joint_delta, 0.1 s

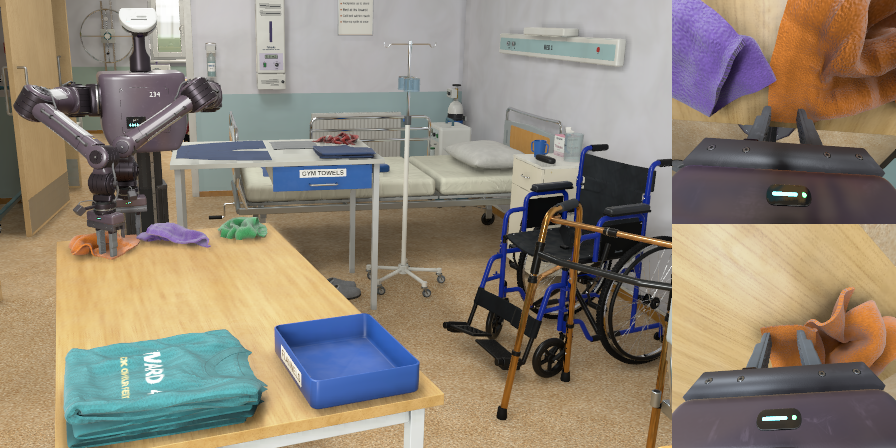R joints 98 26 -126 83 -59 11 18, 530 -177 858, 0 -1 -100, -78 -63 1, 36. L joints 99 -12 -122 94 -55 7 16, 343 -95 856, 0 0 -100, 0 -100 0, 36. Torso joints 760. Base. Camera 2735 -261 1530, -90 33 -27, 34 94 0

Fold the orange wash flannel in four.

R497509499507511494494490 L497496499494500501499490 B500500500
